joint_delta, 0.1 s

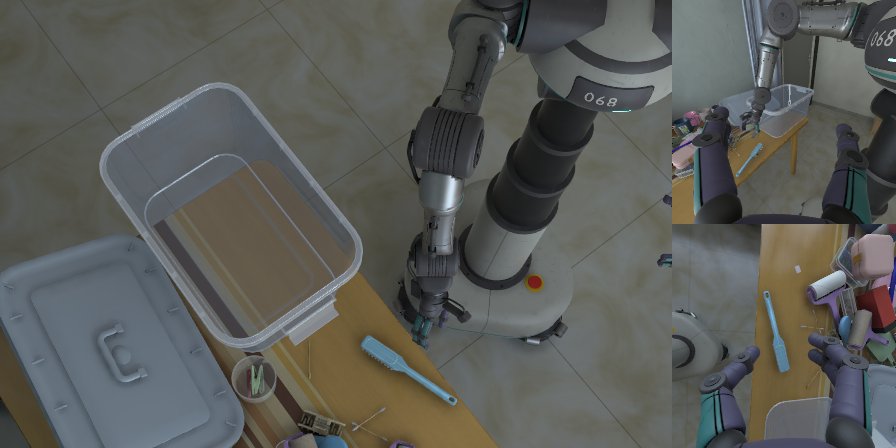R joints 102 11 6 88 -16 10 38, 413 -187 205, 43 12 -90, 78 -55 30, 40, tips 0 -26 96, 8 25 97, -8 25 97. L joints 121 57 29 111 27 -57 -49, 286 105 449, -8 -99 -7, -99 9 -11, 83, tips 0 50 96, 8 -49 97, -8 -49 97. Torso joints 480. Camera 818 -311 1611, -38 -4 -93, -14 99 2

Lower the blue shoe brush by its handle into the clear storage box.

R445461509359498364498501t500500500i500500500m500500500
